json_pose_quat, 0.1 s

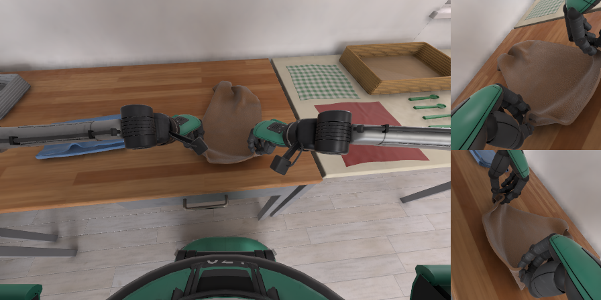R 398 -96 861, 6 4 -100, 77 63 8, 0, tips 16 47 121, 22 60 126, 5 51 122, -13 53 122, -28 55 109. L 420 90 863, 4 -1 -100, -92 38 -4, 1, tips 16 -43 122, 23 -59 125, 4 -58 125, -13 -53 122, -27 -55 110. Base. Head 0 49. Camera 137 0 1267, 55 0 -84, 0 -100 0
{"right": {"position": [0.398, -0.096, 0.861], "rotation": [0.020, 0.427, 0.904, 0.034], "gripper": 0.000, "thumb": [0.016, 0.047, 0.121], "index": [0.022, 0.060, 0.126], "middle": [0.005, 0.051, 0.122], "ring": [-0.013, 0.053, 0.122], "little": [-0.028, 0.055, 0.109]}, "left": {"position": [0.420, 0.090, 0.863], "rotation": [0.014, -0.556, 0.831, -0.013], "gripper": 0.001, "thumb": [0.016, -0.043, 0.122], "index": [0.023, -0.059, 0.125], "middle": [0.004, -0.058, 0.125], "ring": [-0.013, -0.053, 0.122], "little": [-0.027, -0.055, 0.110]}, "base": [0.000, 0.000, 0.000], "head": [-0.001, 0.850]}

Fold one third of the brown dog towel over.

{"right": {"position": [0.400, -0.096, 0.864], "rotation": [0.021, 0.430, 0.902, 0.033], "thumb": [0.019, 0.070, 0.108], "index": [0.020, 0.040, 0.118], "middle": [0.005, 0.049, 0.121], "ring": [-0.013, 0.052, 0.122]}, "left": {"position": [0.419, 0.090, 0.863], "gripper": 0.000, "thumb": [0.019, -0.068, 0.109], "index": [0.020, -0.041, 0.118], "middle": [0.004, -0.050, 0.122], "ring": [-0.013, -0.054, 0.122], "little": [-0.027, -0.056, 0.110]}, "head": [-0.003, 0.848]}
